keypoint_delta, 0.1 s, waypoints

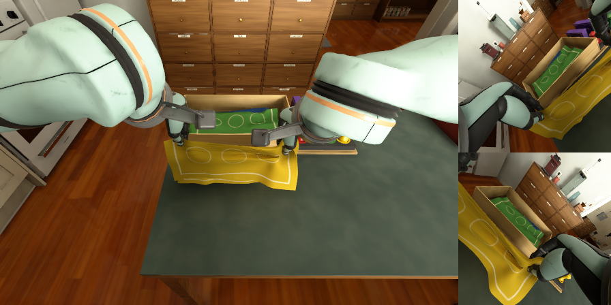R 100 282 258, 0 100 0, 3 0 100, 0, tips 10 38 102, 17 44 104, 3 48 105. L -85 255 258, 0 100 1, -2 1 -100, 0, tips 13 -36 103, 18 -45 105, 4 -44 104. Base. Head 0 28. Camera 402, 0 75 67, 100 0 0

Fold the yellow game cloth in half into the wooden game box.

R500500502501499500501499500t507525486i499483491m501491496 L500500503t505473484i497519490m501508496 B500500500 E501500
